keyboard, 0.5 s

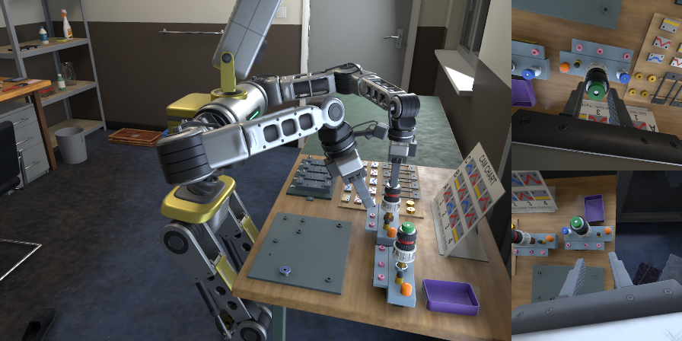R 227 424 759, 47 88 -3, -6 0 -100, 38. L 379 514 1019, 0 100 0, 34 0 94, 37. Base. Camera 703, -1 43 90, 100 2 0

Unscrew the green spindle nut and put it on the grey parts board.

L> f1 q11 x17
